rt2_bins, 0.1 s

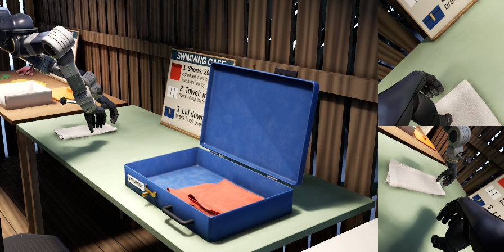R 342 -261 98, 12 13 -98, 66 73 18, 32, tips 14 24 124, 21 70 125, 4 71 125, -13 71 122, -28 72 109. L 527 -22 45, -13 1 -99, -99 9 13, 48, tips 14 -15 125, 21 -78 125, 4 -78 125, -13 -79 122, -28 -81 109. Base. Camera -515 -2232 716, 55 79 -28, 82 -58 -1

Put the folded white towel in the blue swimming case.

0 128 128 128 128 128 128 171 128 128 128 128 128 128 128 128 128 128 128 128 128 128 128 128 127 125 128 128 128 127 128 128 128 128 128 128 128 128 128 128 128 128 128 128 128 128 128 128
